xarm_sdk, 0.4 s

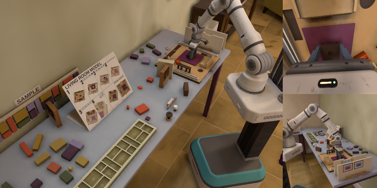R 213 -538 32, 0 1 -100, 70 72 1, 59. Base. Camera 887 983 1102, -13 -72 -68, -99 16 1
arm.set_servo_cartesian([213.4, -537.6, 32.3, 179.7, -0.3, 135.8])
arm.set_gripper_position(459)
base.move(0.0, 0.0, 0.0)

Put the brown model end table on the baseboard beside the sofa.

arm.set_servo_cartesian([213.5, -537.7, 32.1, 179.7, -0.3, 135.8])
arm.set_gripper_position(560)
